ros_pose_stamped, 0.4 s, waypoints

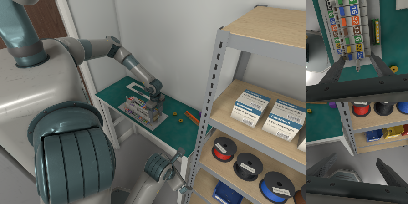R 373 -161 133, 46 12 -88, 3 -99 -12, 128. L 506 283 32, 0 0 -100, 94 33 0, 79. Base. Camera 122 -442 883, 34 67 -66, 87 -49 -5
right_pose: {position: {x: 0.3727, y: -0.1613, z: 0.1331}, orientation: {x: -0.969, y: 0.000, z: -0.239, w: 0.060}}
right_gripper: {position: 0.1280}
left_pose: {position: {x: 0.5055, y: 0.2833, z: 0.0321}, orientation: {x: -0.578, y: -0.816, z: -0.001, w: 0.001}}
left_gripper: {position: 0.0788}
base: {forward: 0.0000, left: 0.0000, turn_left: 0.000}

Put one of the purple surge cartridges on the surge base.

right_pose: {position: {x: 0.3726, y: -0.1614, z: 0.1327}, orientation: {x: -0.969, y: 0.000, z: -0.239, w: 0.061}}
left_pose: {position: {x: 0.5061, y: 0.2827, z: 0.0393}, orientation: {x: -0.578, y: -0.816, z: -0.001, w: 0.001}}
left_gripper: {position: 0.0938}
base: {forward: -0.0001, left: -0.0001, turn_left: 0.000}
